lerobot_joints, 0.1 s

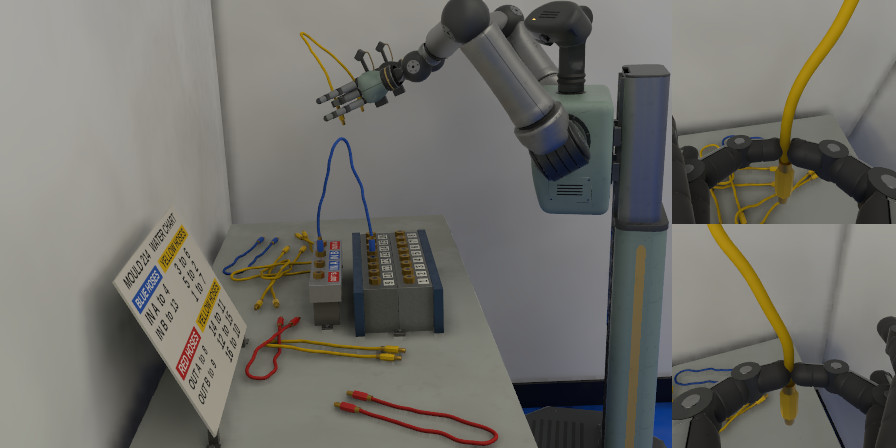R joints 147 40 -116 122 -65 -24 -103, 635 -180 408, 93 0 -38, 0 -100 0, 0, tips 0 -4 130, 23 76 145, 0 13 129, -23 77 145. L joints 148 14 -116 112 -67 -18 -84, 633 37 409, 92 0 -38, 0 -100 0, 2, tips 0 11 129, 23 -88 141, 0 -8 130, -23 -77 146. Torso joints 621. Base. Camera 43 2005 726, 28 -91 -30, -96 -28 -5
{"right_j1.pos": 146.6, "right_j2.pos": 40.5, "right_j3.pos": -115.6, "right_j4.pos": 121.5, "right_j5.pos": -65.2, "right_j6.pos": -24.2, "right_j7.pos": -102.7, "right_grip.pos": 0, "right_thumb_x.pos": 0.0, "right_thumb_y.pos": -4.5, "right_thumb_z.pos": 130.2, "right_index_x.pos": 23.0, "right_index_y.pos": 76.5, "right_index_z.pos": 145.3, "right_middle_x.pos": 0.0, "right_middle_y.pos": 12.6, "right_middle_z.pos": 128.9, "right_ring_x.pos": -23.0, "right_ring_y.pos": 77.3, "right_ring_z.pos": 145.0, "left_j1.pos": 148.5, "left_j2.pos": 13.8, "left_j3.pos": -115.5, "left_j4.pos": 111.6, "left_j5.pos": -67.1, "left_j6.pos": -18.3, "left_j7.pos": -83.9, "left_grip.pos": 1, "left_thumb_x.pos": 0.0, "left_thumb_y.pos": 11.5, "left_thumb_z.pos": 128.6, "left_index_x.pos": 23.0, "left_index_y.pos": -88.3, "left_index_z.pos": 140.5, "left_middle_x.pos": 0.0, "left_middle_y.pos": -8.0, "left_middle_z.pos": 130.5, "left_ring_x.pos": -23.0, "left_ring_y.pos": -77.4, "left_ring_z.pos": 145.6, "t1.pos": 621.0, "forward.pos": 0.0, "left.pos": 0.0, "turn_left.pos": 0.0}

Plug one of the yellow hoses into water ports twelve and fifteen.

{"right_j1.pos": 146.2, "right_j2.pos": 39.0, "right_j3.pos": -116.0, "right_j4.pos": 119.9, "right_j5.pos": -62.5, "right_j6.pos": -31.9, "right_j7.pos": -104.0, "right_grip.pos": 0, "right_thumb_x.pos": 0.0, "right_thumb_y.pos": 13.0, "right_thumb_z.pos": 115.2, "right_index_x.pos": 23.0, "right_index_y.pos": 77.6, "right_index_z.pos": 145.4, "right_middle_x.pos": 0.0, "right_middle_y.pos": -11.4, "right_middle_z.pos": 112.9, "right_ring_x.pos": -23.0, "right_ring_y.pos": 77.4, "right_ring_z.pos": 144.9, "left_j1.pos": 149.3, "left_j2.pos": 15.5, "left_j3.pos": -117.7, "left_j4.pos": 111.7, "left_j5.pos": -65.2, "left_j6.pos": -26.2, "left_j7.pos": -85.4, "left_grip.pos": 0, "left_thumb_x.pos": 0.0, "left_thumb_y.pos": -1.5, "left_thumb_z.pos": 120.6, "left_index_x.pos": 23.0, "left_index_y.pos": -87.8, "left_index_z.pos": 140.7, "left_middle_x.pos": 0.0, "left_middle_y.pos": 11.5, "left_middle_z.pos": 117.0, "left_ring_x.pos": -23.0, "left_ring_y.pos": -77.3, "left_ring_z.pos": 145.7, "t1.pos": 620.4, "forward.pos": 0.0, "left.pos": 0.0, "turn_left.pos": 0.0}
